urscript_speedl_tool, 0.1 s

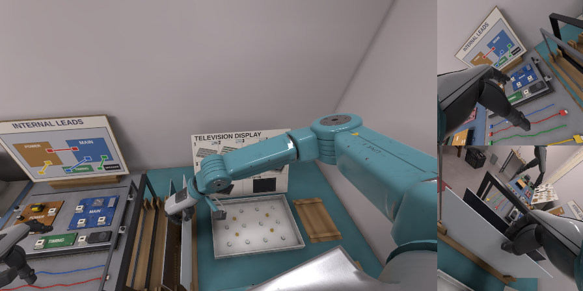R -109 545 234, 0 100 0, -99 0 -12, 7, tips 15 36 125, 24 57 126, 7 58 126. L -448 505 132, 0 100 0, 35 0 -94, 96, tips 15 12 123, 21 -106 124, 4 -106 125. Base. Head -20 45. Camera 752, 0 70 71, 100 0 0

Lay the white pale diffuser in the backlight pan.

speedl(in_tool([0.000, 0.000, 0.000, 0.00, 0.00, 0.00]), a=5) # right
rq_move(254) # right
set_thumb([0.000, 0.015, 0.000]) # right
set_index([0.000, -0.012, 0.000]) # right
set_middle([0.000, -0.018, 0.001]) # right
speedl(in_tool([0.000, 0.000, 0.000, 0.00, 0.00, 0.00]), a=5) # left
rq_move(0) # left
set_thumb([0.000, 0.000, 0.000]) # left
set_index([0.000, 0.000, 0.000]) # left
set_middle([0.000, 0.000, 0.000]) # left
set_base([0.000, 0.000, 0.00])
set_head([0.00, 0.00])
